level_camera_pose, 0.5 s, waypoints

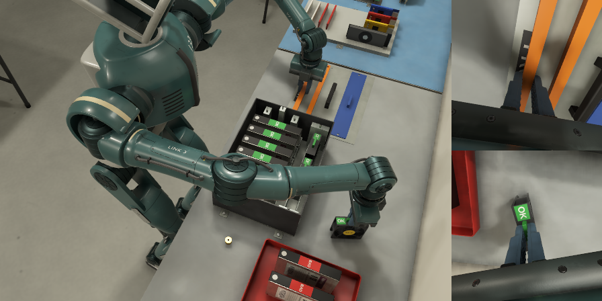R 310 918 448, 0 100 0, 4 0 100, 5. L 261 1001 979, 1 100 0, 91 0 -41, 15. Base. Camera 1017, -1 81 58, 100 1 0
R578729362500600500504500600005 L565750495501600500591500459015 B500500500

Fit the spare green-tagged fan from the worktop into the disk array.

R568704367500600500555500584000 L565750495500600500592500460000
